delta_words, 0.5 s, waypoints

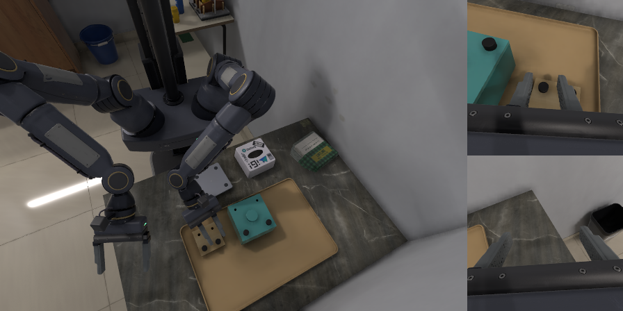R -243 649 53, 5 57 -82, -100 0 -6, 99. L -20 759 149, 47 57 -67, -82 0 -57, 35. Base. Camera 818, 4 86 51, 100 -5 0

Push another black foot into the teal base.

R right 1 tipaway 0 L right 4 down 20 near 6 B500500500
